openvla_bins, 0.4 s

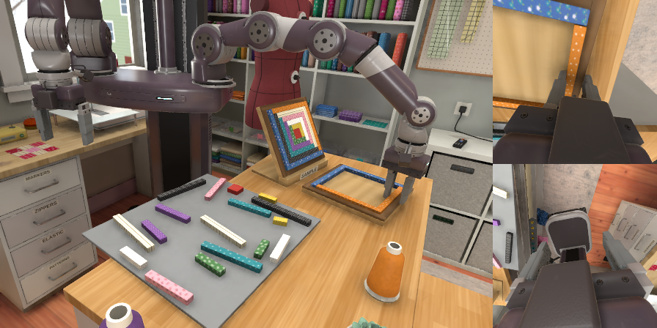R -425 -65 743, -5 91 41, -99 -10 11, 94. L 390 82 818, -6 91 41, 74 32 -60, 31. Base. Camera 1130, 5 -91 -41

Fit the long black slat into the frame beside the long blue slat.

128 128 128 128 128 128 255 120 109 122 127 132 129 73 128 128 128
